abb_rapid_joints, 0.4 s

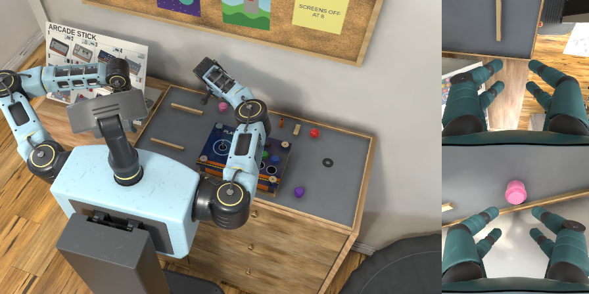R joints 90 5 -105 54 73 -71 -10, 656 -68 75, 40 -18 -90, 41 91 0, 44, tips 19 -30 131, 19 30 131, -19 30 131, -19 -30 131. L joints 104 57 -97 125 -81 89 -112, 384 179 160, 0 0 -100, -100 0 0, 34, tips 18 25 131, 19 -25 131, -19 -25 131, -19 25 131. Torso joints 803. Base. Camera -392 -354 1227, 57 17 -81, 26 -96 -1
T_ROB_R: MoveAbsJ [90.2,4.8,-105.4,54.1,72.8,-71.3,-10.1], vmax, fine, tool0;
T_ROB_R: g_MoveTo 44.0;
T_ROB_R: Set_thumb [18.6,-30.0,130.7];
T_ROB_R: Set_index [18.6,30.1,130.9];
T_ROB_R: Set_middle [-18.6,30.3,130.8];
T_ROB_R: Set_ring [-18.6,-29.7,131.1];
T_ROB_L: MoveAbsJ [103.9,56.7,-96.9,125.1,-81.1,89.4,-112.0], vmax, fine, tool0;
T_ROB_L: g_MoveTo 34.0;
T_ROB_L: Set_thumb [18.2,25.4,131.4];
T_ROB_L: Set_index [18.6,-24.9,131.3];
T_ROB_L: Set_middle [-18.6,-24.9,131.0];
T_ROB_L: Set_ring [-18.6,24.6,130.8];
Set_torso [803.1];
Set_base [0.0,0.0,0.0];

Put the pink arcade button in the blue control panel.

T_ROB_R: MoveAbsJ [86.8,3.4,-106.1,51.2,71.0,-68.8,-9.9], vmax, fine, tool0;
T_ROB_R: Set_index [18.6,30.2,130.9];
T_ROB_R: Set_ring [-18.6,-30.3,130.7];
T_ROB_L: Set_middle [-18.6,-25.0,131.0];
T_ROB_L: Set_ring [-18.6,24.7,130.8];
Set_base [0.0,-0.1,0.0];
